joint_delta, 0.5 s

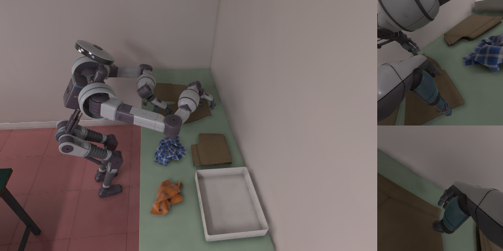R joints 110 39 -78 90 46 -79 69, 900 -183 78, 0 0 -100, 96 -30 0, 52, tips 21 21 153, 30 94 155, 6 94 154. L joints 104 14 -81 129 41 -104 85, 510 -174 93, -1 0 -100, -95 31 1, 103, tips 22 4 155, 30 -117 157, 6 -122 155. Torso joints 347. Base. Camera 30 -1538 1371, 34 64 -69, 91 -42 6

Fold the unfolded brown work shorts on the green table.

R490499499495491510502501t499500500i500500500m500500500 L484502483496474511501487t500494499i500505498m500510500 B500500500
